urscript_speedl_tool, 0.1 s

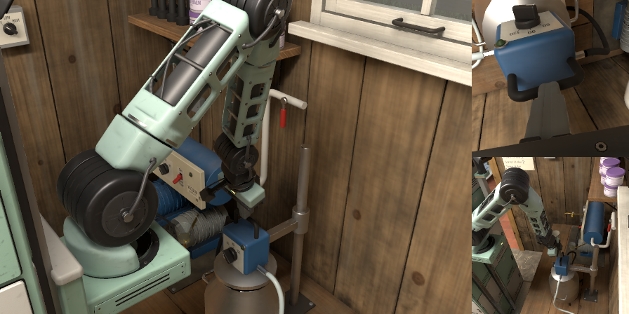R 24 696 970, 10 94 33, -66 -18 72, 0. Camera 1140, 0 49 87, 100 0 0

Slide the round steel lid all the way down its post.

speedl(in_tool([0.008, -0.005, 0.024, 0.00, 0.00, 0.00]), a=5)
rq_move(254)
